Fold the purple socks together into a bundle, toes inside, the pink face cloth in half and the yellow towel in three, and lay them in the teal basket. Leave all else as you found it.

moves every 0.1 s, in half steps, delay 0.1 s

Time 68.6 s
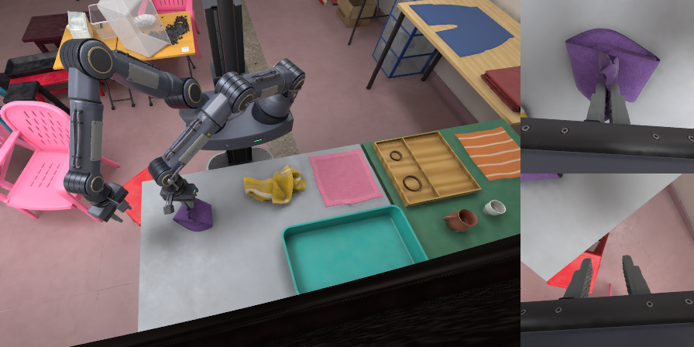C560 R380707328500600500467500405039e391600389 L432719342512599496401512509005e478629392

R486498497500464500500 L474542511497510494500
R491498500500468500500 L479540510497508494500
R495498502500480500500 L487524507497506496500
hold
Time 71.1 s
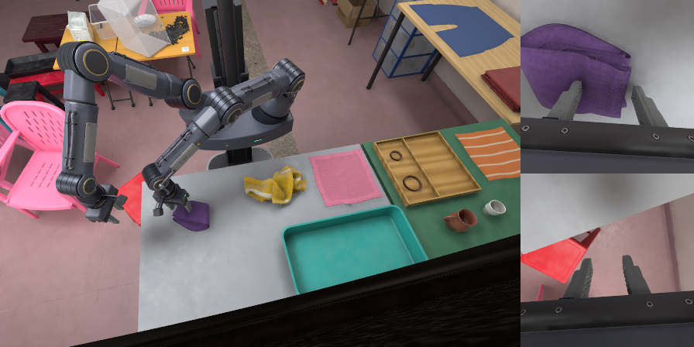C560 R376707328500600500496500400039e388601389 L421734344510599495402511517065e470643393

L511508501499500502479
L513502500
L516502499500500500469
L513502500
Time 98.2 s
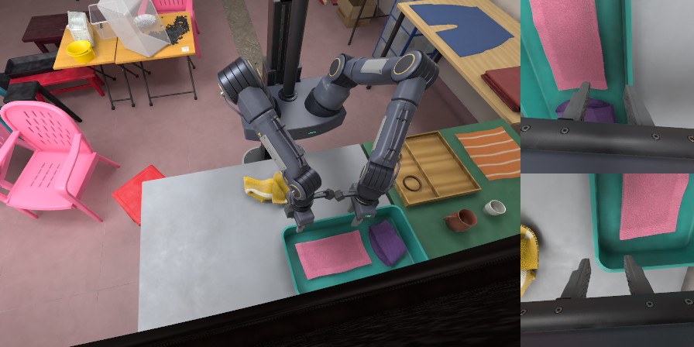C560 R526704325502599490531490405043e481605383 L573704328501600490505510599043e603615399

R427482588514486503500 L399482525513536500500
R426486590513486505500 L399486529513538500500
R434494583512486504500 L410494530509536500500
R440500577505488503500 L419500530504534500500
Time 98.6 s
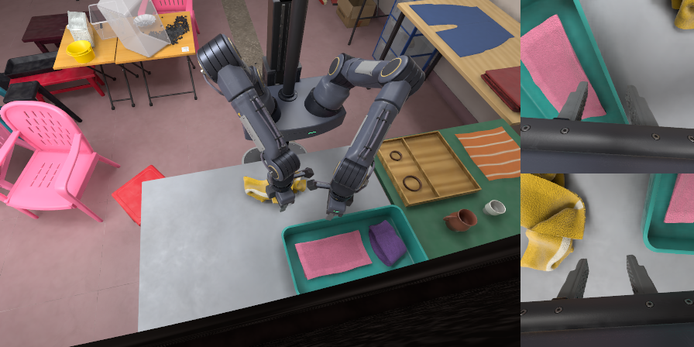C560 R511702342501600499540499408049e470598393 L553702333500600499530501595049e593617395

R443506576502488501500 L423506532503534499500
R446510573502488501500 L426510534500532500500
R446516573502486501500 L426514534500532500500
R447518572502488501500 L428518535500532500500
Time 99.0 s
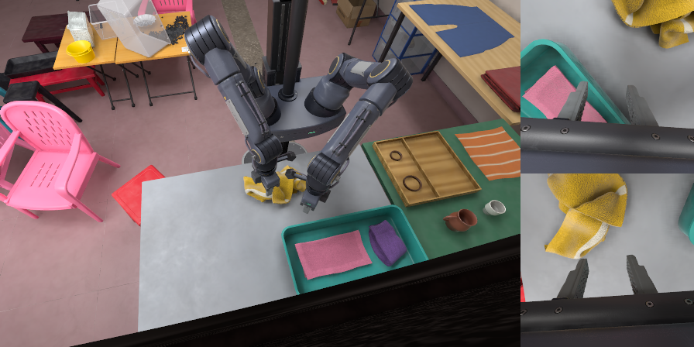C560 R500704357500600500548500413049e463593403 L537704339500600500552500586049e586618394

R450522571500488500500 L431524534500532500500
R451526569500488500500 L434526536499532502500
R450532571500488500500 L433532538499532502500
R453534568500488500500 L438534538500530500500
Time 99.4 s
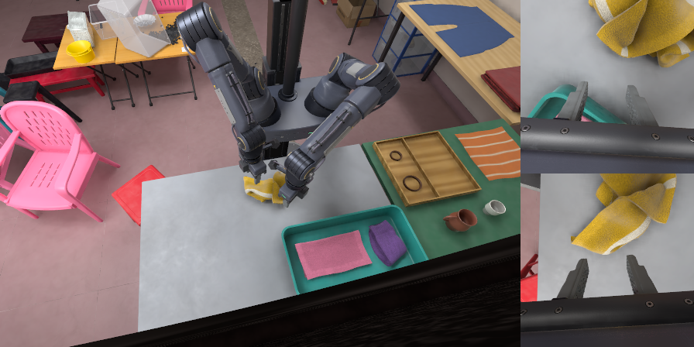C560 R489710371500600500556499417049e459590411 L523710346500600500570500572049e578620393

R461532558500490500500 L446534535500526500500
R470528550502492501500 L458528530500520500500
R483516529 L477516518499512502500
L492504507
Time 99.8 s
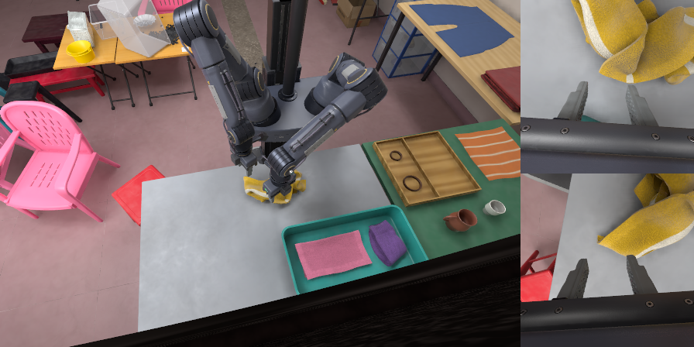C560 R482715381500600500560500420049e457590413 L514716351500600500580500560049e572623392

L502498501
hold
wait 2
R504500502 L504498502
hold
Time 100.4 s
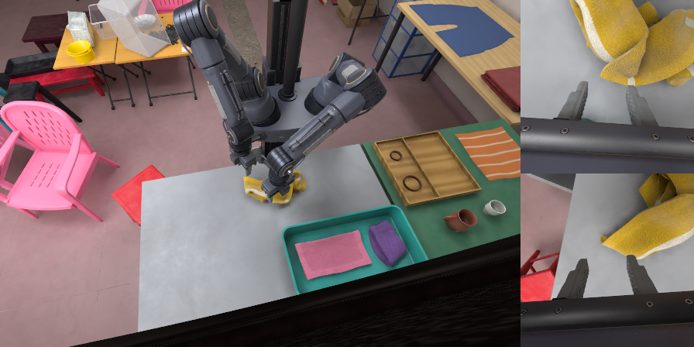C560 R482716381500600500560500420049e457590413 L514716351500600500580500560049e572623392

L504498502
hold
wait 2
R500524504 L503506504
R499550506497500501497 L503516504
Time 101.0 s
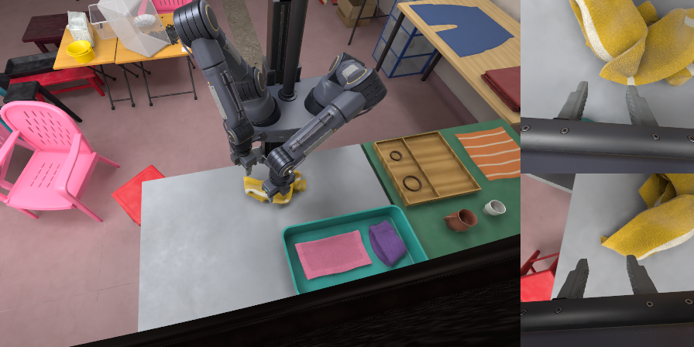C560 R483716381500600500560500420049e457591411 L514716351500600500580500560049e573623392

R501568507 L504530502
R501568507 L504538502
R499558506 L504542502
R500542504500500500500 L501540503
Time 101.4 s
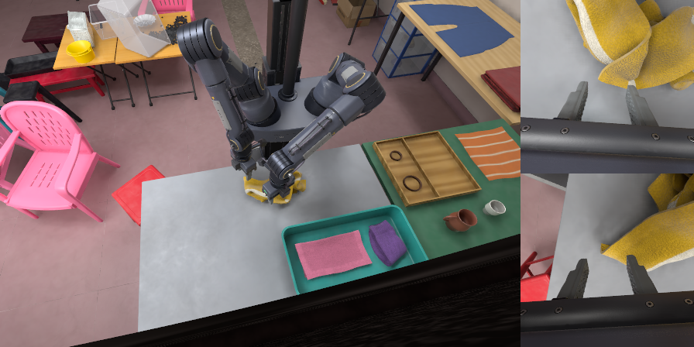C560 R482730382500600500560500420046e462598396 L515722351500600500580500560049e572627390

R501528503e515522467 L501536503
R501520503e512518477 L501536503
R502516501e512512481 L502536501
R502512501e516510481 L501536503
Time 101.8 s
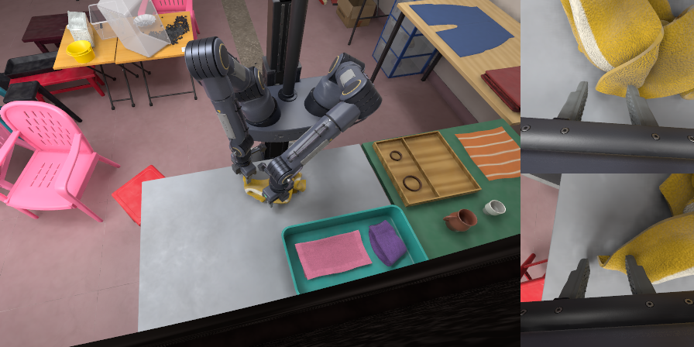C560 R482736382500600500560500420046e466601391 L515730352500600500580500560049e570631388

R502510501e515508485 L502534501
R502510501500500500492e514508487 L501532503500500500492
L504520502
R504508497502500501484 L505508503500500500482
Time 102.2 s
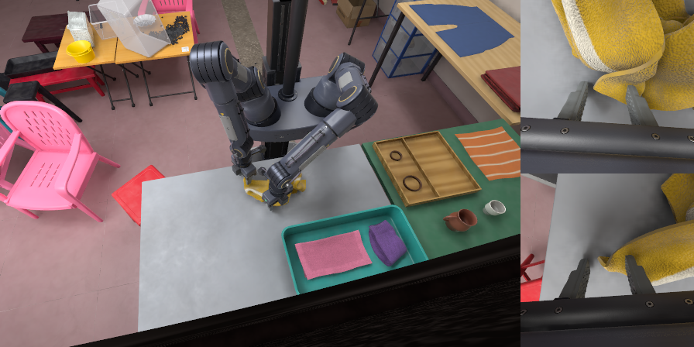C560 R482737382500600499560499420046e468601390 L514737352500600500580500560049e569634387

R504508497 L508508506
R502508501504500502490 L508508506500500500477
R503508499 L504506505
R502508501504500502490 L504506505499500502490
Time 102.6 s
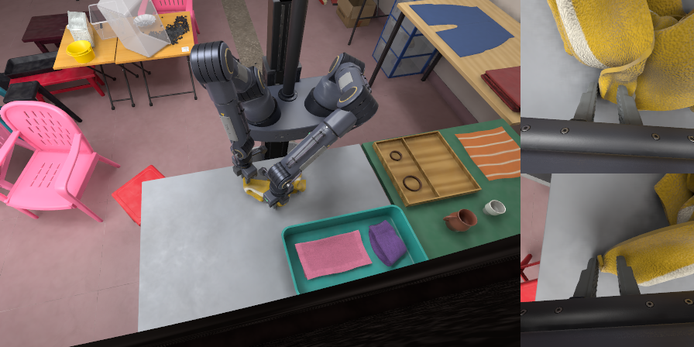C560 R483737380501600499560498420021e467602389 L516737352501600501580499560022e570634387

R503508499502500501490 L506506505
R502510501502500501494 L506506505497500501494
R502510501502500501494 L504506505498500499494
hold
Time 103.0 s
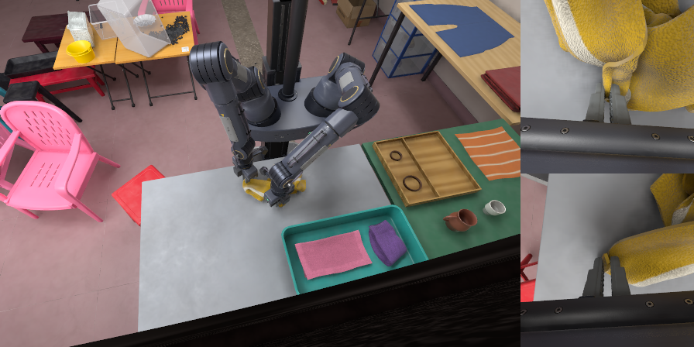C560 R484737380500600499560499420008e467602389 L516737353500600500580500560005e570633387

hold
hold
L503506504499500502500
hold
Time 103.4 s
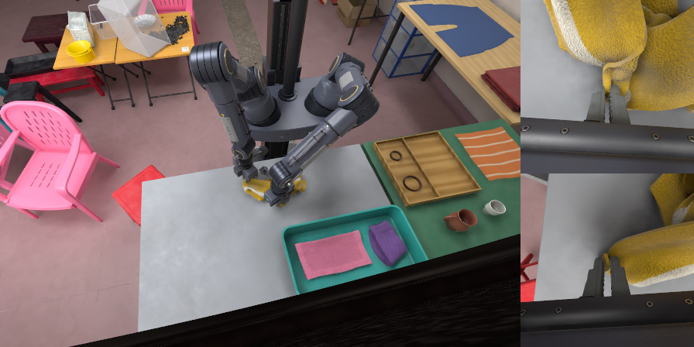C560 R484737380500600499560499420008e467602389 L516737353500600500580500560005e570633387

hold
hold
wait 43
R501486489500510500500 L509482491500494500500
R503460477500520500500 L520458479500488500500
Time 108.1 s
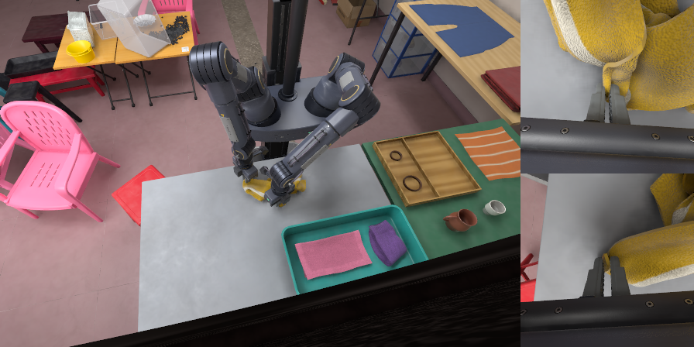C560 R484736380500600499560500420008e466601390 L516737353500600500580500560005e571633387

R505436469500528500500 L527432469500484500500
R509422469502530501500 L532420469500482500500
R515416467500534500500 L535416471500480500500
R518416462501534498500 L540416471498478499500
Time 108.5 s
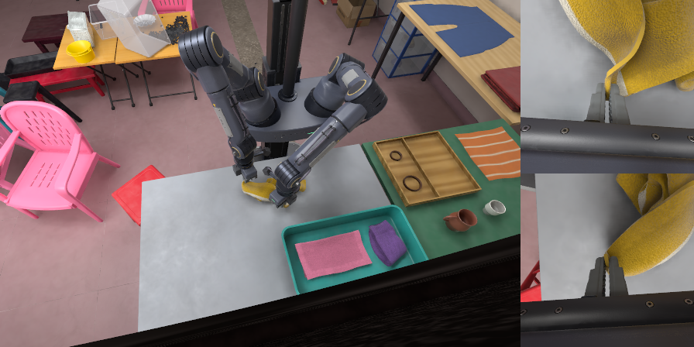C560 R485723373499600500543500410005e459595402 L522723347500600500572500569005e577626390

R520416461501530498500 L543416473500476500500
R525414457500526500500 L547412475500472500500e535468516
R531412453500518500500 L556412479500468500500
R537412450500512500500 L567412483500466500500
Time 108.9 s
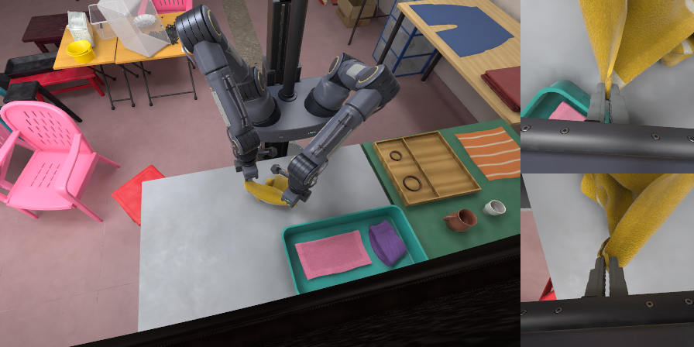C560 R489706364500600500523500403005e459590411 L531705341500600500558500581005e584618394

R544412446500510500500 L576412488500464500500
R547414448500510500500 L578414493500464500500
R551416450500510500500 L580416498500464500500
R552414452500510500500 L582414502500464500500
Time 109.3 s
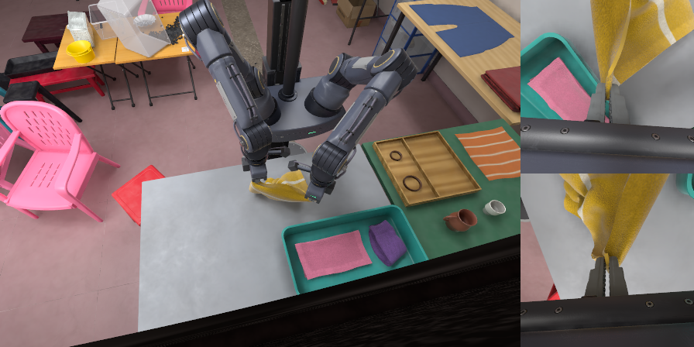C560 R498688353500600500516500401005e462590410 L546688338500600500536500593005e592609401

R553414455499512502500 L580414507500464500500
R551412459497510501500 L575410512500464500500
R551410466496504500500 L570408518496468498500
R550408472492498498500 L567408523491472500500
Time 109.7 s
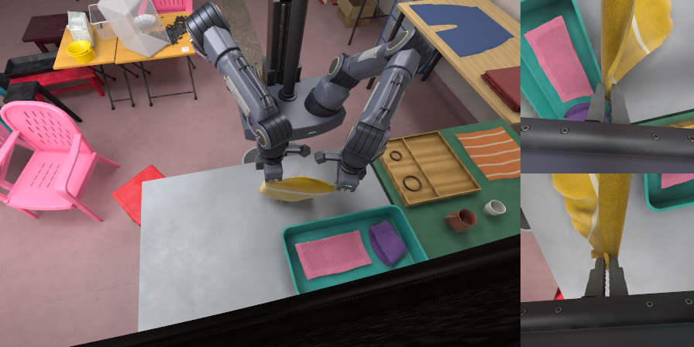C560 R509670344500600499510499400005e467590407 L562670339499600500511501599005e600601410

R555408481488494496500 L568408526487476500500
R559410486488492498500 L568410529487478500500
R558408487488490498500 L565406527488478498500
R555404486486490497500 L562404523487478500500
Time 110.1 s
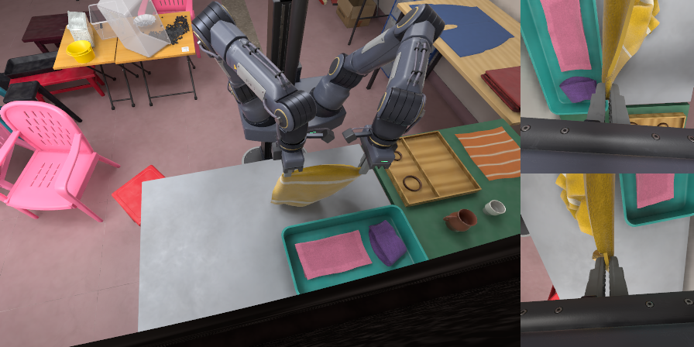C560 R521651340502600492514492401005e472589406 L575651345499600491494509599005e606593424

R548400482486490497500 L548398516485478499500
R537398476483492498500 L535398507485480499500
R522398466479494496500 L520396488481486497500
R511398461475498496500 L512398472478494495500
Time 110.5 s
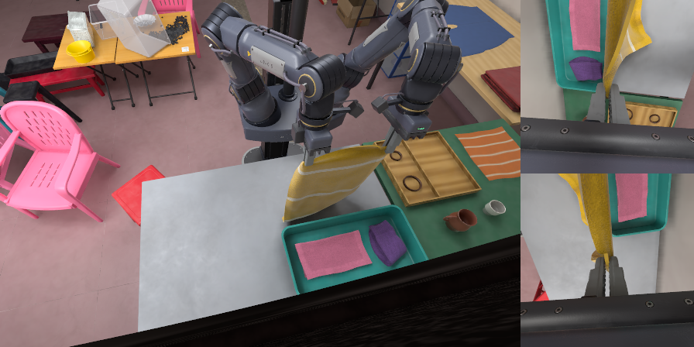C560 R530630336506598483520482404005e478589404 L584630347501598480480520596005e606589431

R504402457471500494500 L510402460476498494500
R505406455470502493500 L511408454473500495500
R507410447468502492500 L513412444469500495500
R509420439466502491500 L513420439465500493500
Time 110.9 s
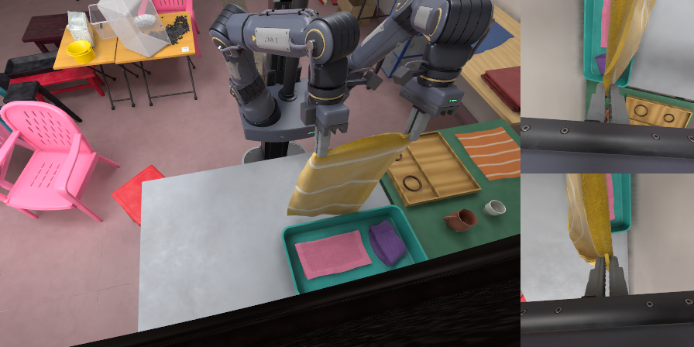C560 R532611327511593465519463409005e483590403 L586611338504593463479537591005e602590427

R510442438468500492500 L513442439468498492500
R510466442471500494500 L512468443472498492500
R507502456 L509502457
R504526471496502503500 L508528472495500497500
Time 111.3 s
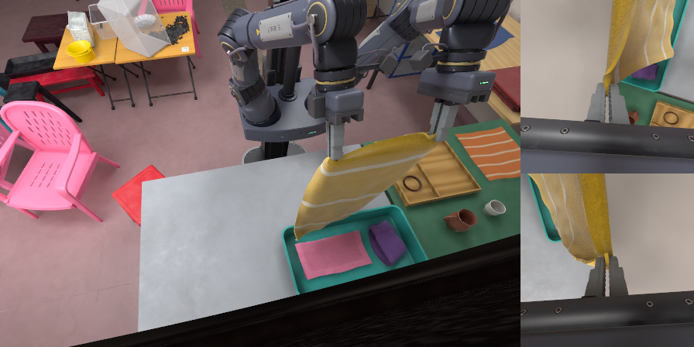C560 R535601315515584447517445418005e486591401 L588601326508583446480555581004e599591424

R501546485508502506500 L503546486508500497500
R500552496512500508500 L502552496514500498500
R496554503514500507500 L499556502519500498500
R495550504515500506500 L499550506518500500500
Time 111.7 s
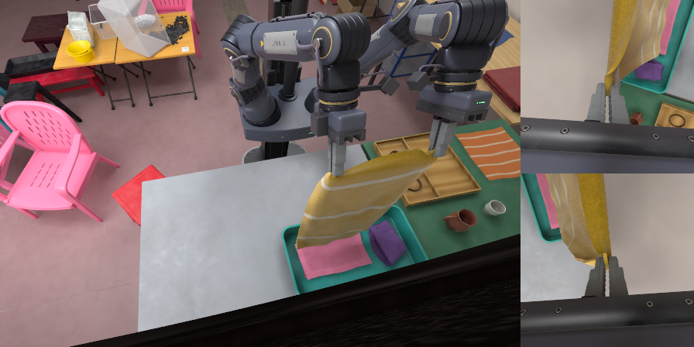C560 R535610312512587452518450415005e487593397 L589610323509587451481550584004e599593421

R498530504 L499530506512500499500
R498510504504500502500 L500512504504500500500
hold
hold
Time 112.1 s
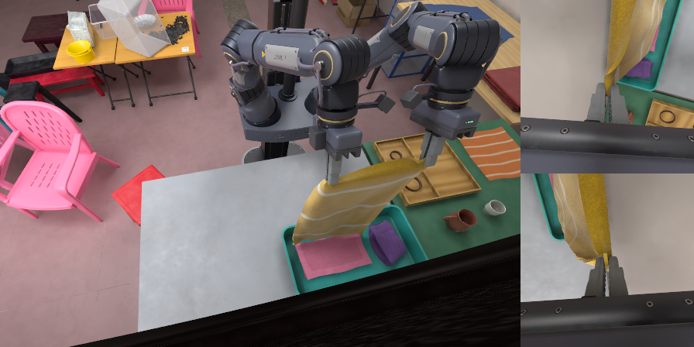C560 R535615312510590457519456412005e488594396 L589616324509590457481544588004e599594419

hold
hold
hold
hold
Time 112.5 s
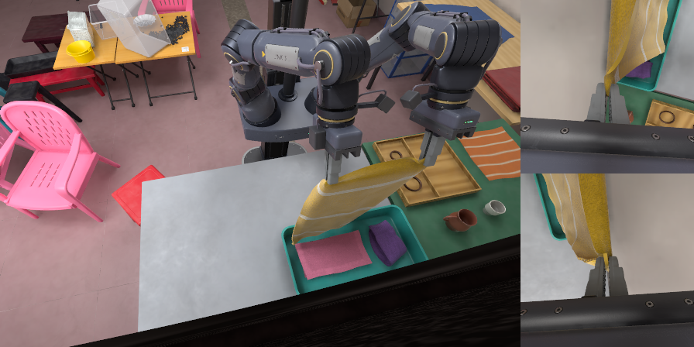C560 R535615312510590457519456412005e488594396 L589615324509590457481544588004e599594419

hold
hold
hold
hold
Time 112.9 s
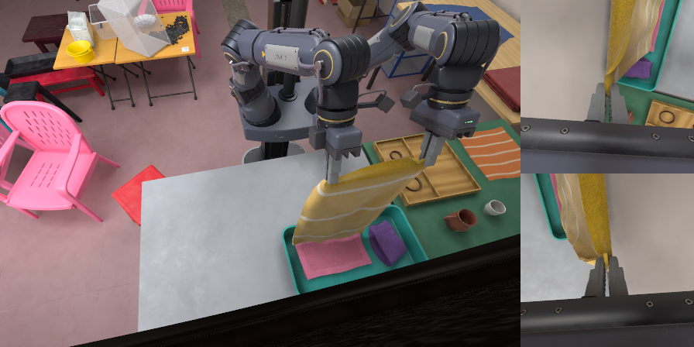C560 R535615312510590457519456412005e488594396 L589615324509590457481544588004e599594419

hold
hold
hold
hold
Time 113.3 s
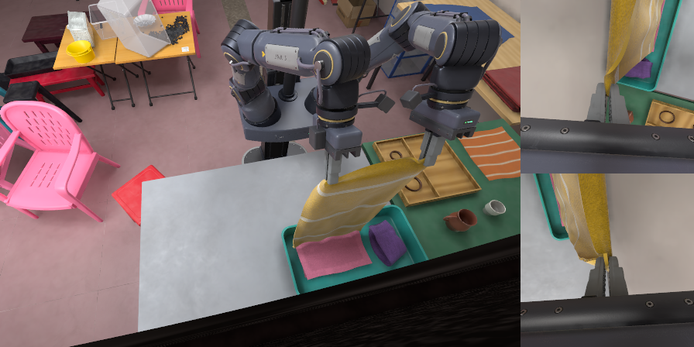C560 R535615312510590457519456412005e488594396 L589615324509590457481544588004e599594419

hold
hold
hold
hold
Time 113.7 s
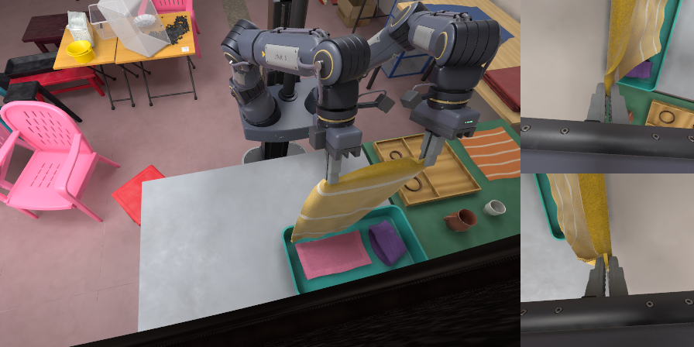C560 R535615312510590457519456412005e488594396 L589615324509590457481544588004e599594419

hold
hold
hold
hold
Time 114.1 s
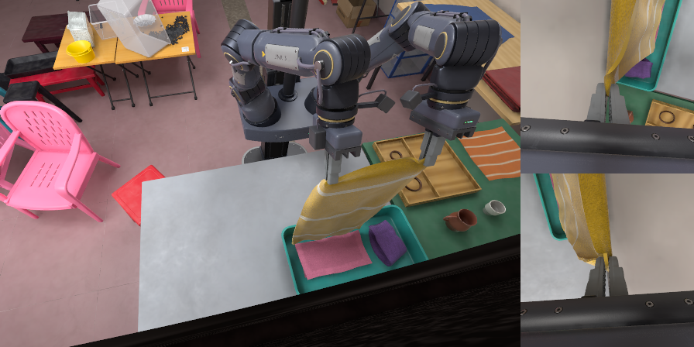C560 R535615312510590457519456412005e488594396 L589615324509590457481544588004e599594419

hold
hold
hold
hold
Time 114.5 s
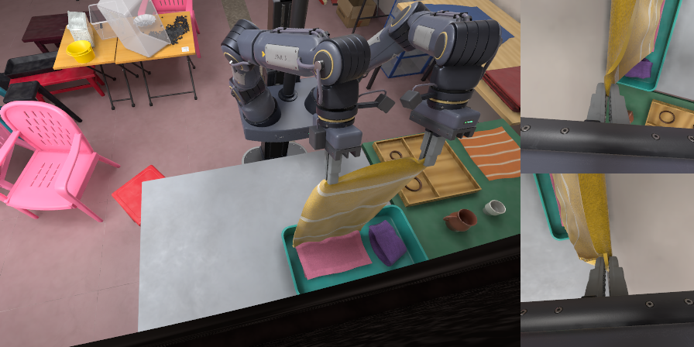C560 R535615312510590457519456412005e488594396 L589615324509590457481544588004e599594419

hold
hold
hold
hold
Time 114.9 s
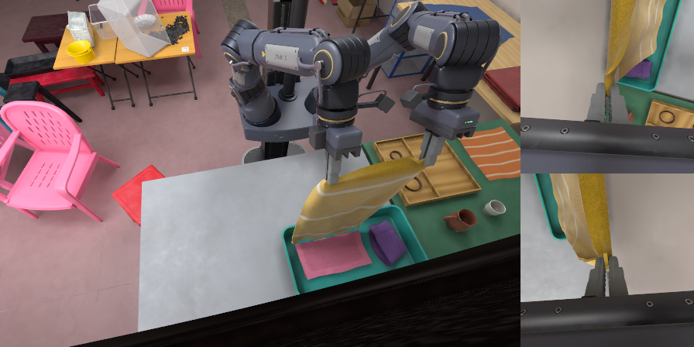C560 R535615312510590457519456412005e488594396 L589615324509590457481544588004e599594419

hold
hold
hold
hold
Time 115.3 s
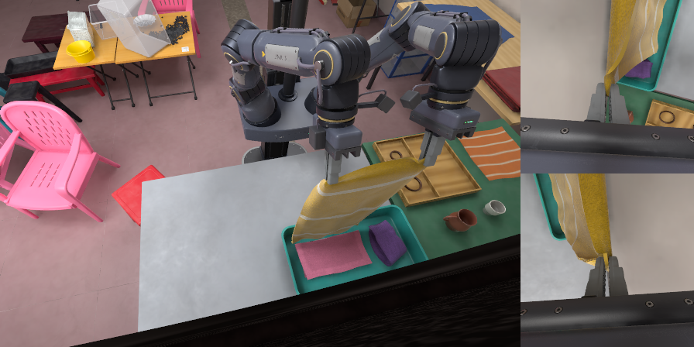C560 R535615312510590457519456412005e488594396 L589615324509590457481544588004e599594419

hold
hold
hold
hold
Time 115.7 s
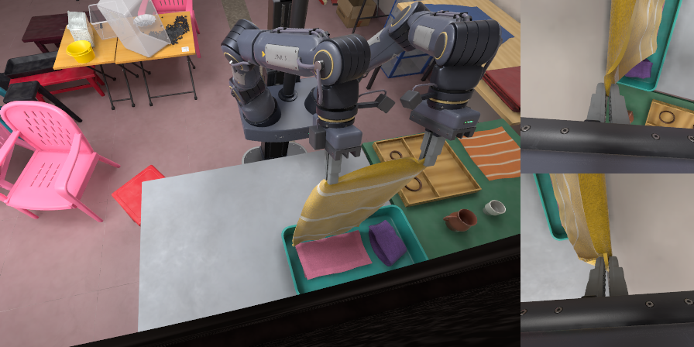C560 R535615312510590457519456412005e488594396 L589615324509590457481544588004e599594419

hold
hold
hold
hold
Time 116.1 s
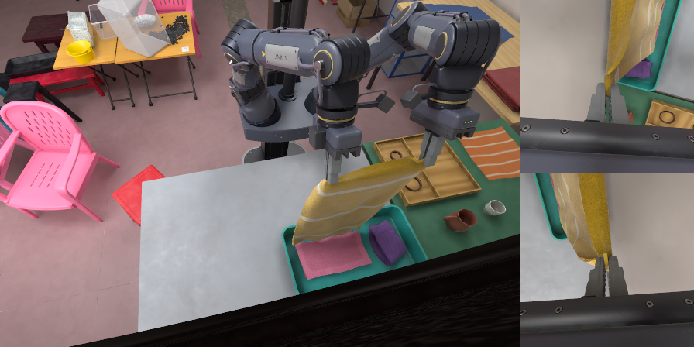C560 R535615312510590457519456412005e488594396 L589615324509590457481544588004e599594419

hold
hold
hold
hold
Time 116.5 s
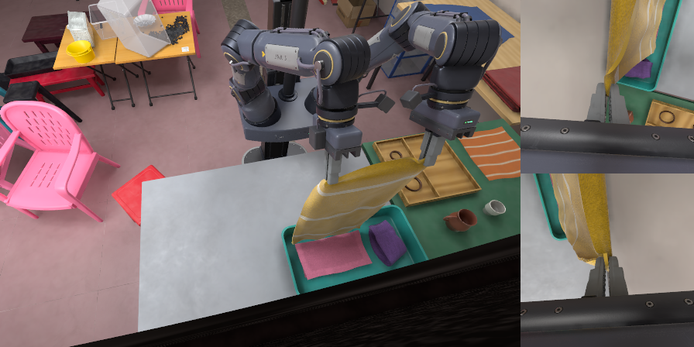C560 R535615312510590457519456412005e488594396 L589615324509590457481544588004e599594419

hold
hold
hold
hold
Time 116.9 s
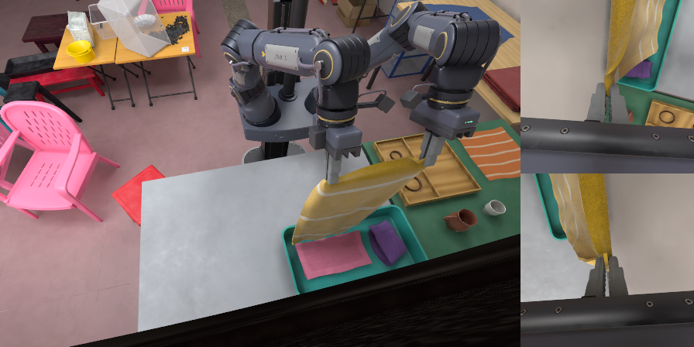C560 R535615312510590457519456412005e488594396 L589615324509590457481544588004e599594419

hold
hold
hold
hold
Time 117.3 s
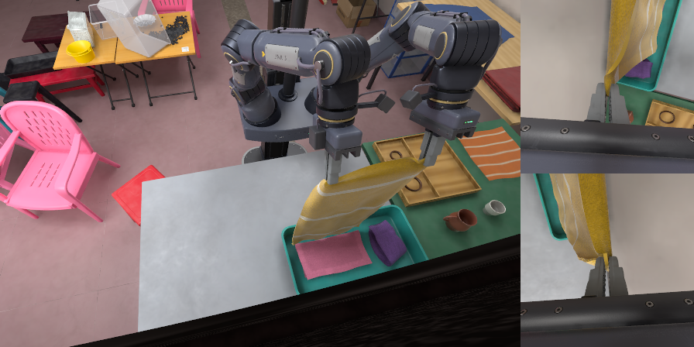C560 R535615312510590457519456412005e488594396 L589615324509590457481544588004e599594419

hold
hold
hold
hold
R503518486 L505520487
